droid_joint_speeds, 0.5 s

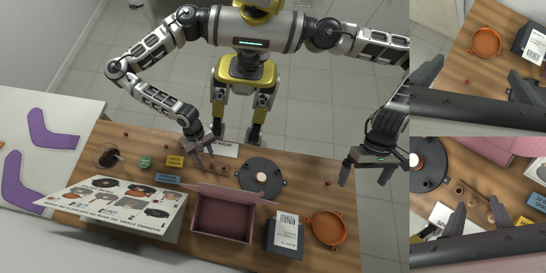R joints 77 46 -89 117 -116 63 32, 448 -93 130, 34 31 -89, 68 -73 1, 42. L joints 52 86 -50 119 -116 69 49, 455 408 219, 56 13 -82, 22 -97 0, 110. Torso joints 451. Base. Camera 675 0 889, -38 -14 -91, -21 98 -6

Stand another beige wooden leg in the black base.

[-0.01, 0.16, 0.00, -0.02, 0.16, -0.06, -0.34, 0.62, 0.00, 0.00, 0.00, 0.00, 0.00, 0.00, 0.00, 0.00, 0.000, 0.000, 0.000, 0.000]
